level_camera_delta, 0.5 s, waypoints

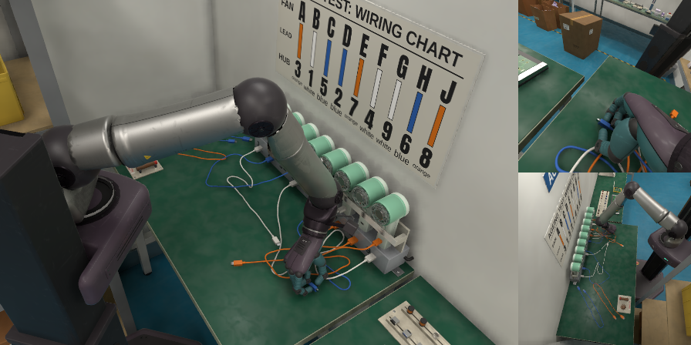R 140 902 615, 29 93 -21, -79 11 -60, 5, tips 17 30 107, 18 58 108, 6 44 75, -10 40 66, -22 39 59. Base. Camera 901, 1 66 75, 100 -1 0

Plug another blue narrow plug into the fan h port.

R500500500500500500497t500499500i501491499m500500500r500500501l501500501 B500500500
